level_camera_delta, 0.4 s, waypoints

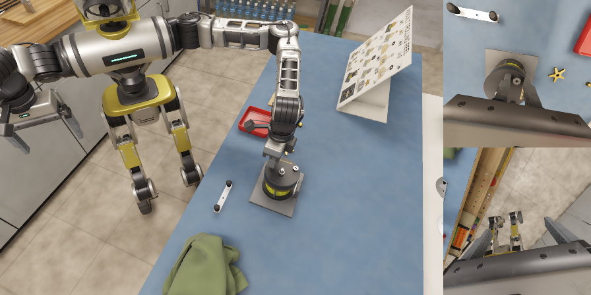R -408 484 397, 0 100 0, -93 0 -36, 110. L 145 672 463, 0 100 0, 47 0 88, 27. Base. Camera 793, -2 79 61, 100 2 0

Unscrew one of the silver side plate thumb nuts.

L500500500500500500473 B500500500
